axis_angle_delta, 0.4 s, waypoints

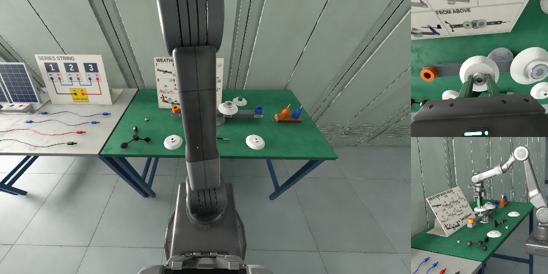R 540 16 145, 0 0 -100, -1 -100 0, 29. Base. Head 0 50. Camera -92 0 588, 64 0 -77, 0 -100 0

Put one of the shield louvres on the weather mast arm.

position: 0.0 0.0 -4.2; rotation: -0.03 -0.01 1.00 0.8; gripper: 0.0
base: 0.0 0.0 0.0
